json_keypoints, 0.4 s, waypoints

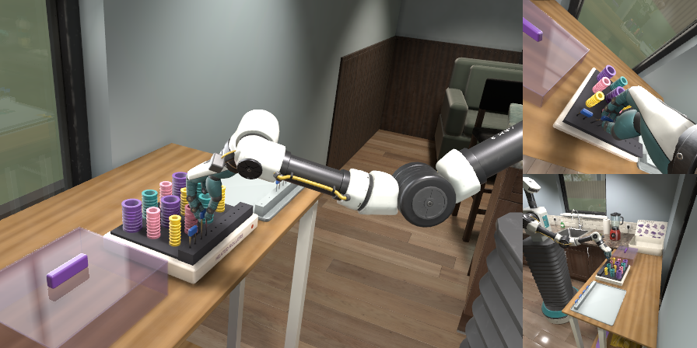R 675 -198 125, 0 -5 -100, 92 -40 2, 3, tips 15 37 124, 25 55 125, 7 56 125, -10 42 56, -22 41 51. Base. Camera 492 659 601, 8 -91 -40, -99 -11 7
{"arm": {"points": [674.8, -192.9, 245.0, 664.2, -193.8, 124.9, 685.5, -203.0, 125.3], "thumb": [15.3, 37.3, 124.3], "index": [24.7, 54.9, 125.4], "middle": [6.8, 56.0, 125.1], "ring": [-9.9, 42.4, 56.1], "little": [-21.6, 41.5, 50.7]}, "base": [0.0, 0.0, 0.000]}

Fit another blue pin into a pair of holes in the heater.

{"arm": {"points": [675.0, -192.4, 231.8, 665.9, -193.9, 111.7, 684.2, -201.8, 112.1], "thumb": [17.8, 51.3, 119.2], "index": [22.2, 47.4, 123.0], "middle": [5.5, 50.2, 122.7], "ring": [-10.2, 41.8, 56.4], "little": [-20.9, 40.6, 51.1]}, "base": [-0.3, 0.3, 0.000]}
